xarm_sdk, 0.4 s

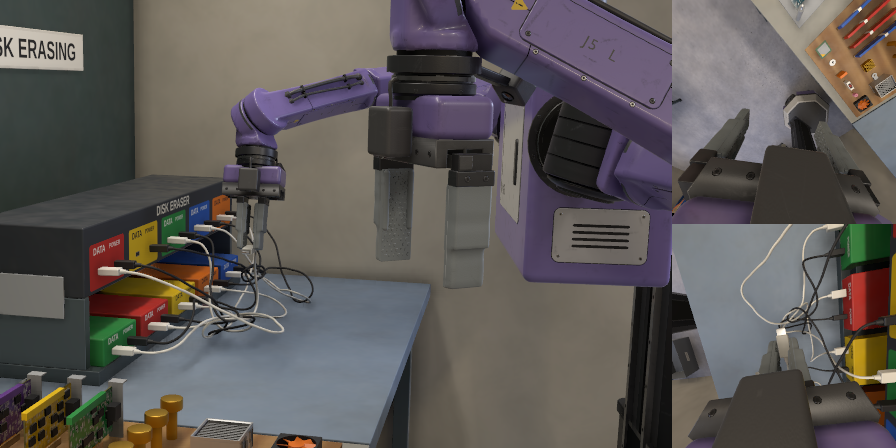R 514 -222 1031, 2 27 -96, 100 -8 0, 16. L 256 523 1161, 0 0 -100, 48 -88 0, 94. Base. Camera 281 1201 1292, 7 -99 -16, -100 -7 2
right.set_servo_cartesian([514.0, -222.1, 1030.9, -179.8, -15.6, 85.1])
right.set_gripper_position(143)
left.set_servo_cartesian([256.1, 522.8, 1160.8, 180.0, 0.0, 28.9])
left.set_gripper_position(850)
base.move(0.0, 0.0, 0.0)

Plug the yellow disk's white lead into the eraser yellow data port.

right.set_servo_cartesian([554.6, -196.4, 1031.6, -179.9, -15.8, 45.6])
right.set_gripper_position(0)
left.set_servo_cartesian([255.8, 523.1, 1160.8, 179.9, 0.0, 28.9])
base.move(0.2, 0.0, 0.0)
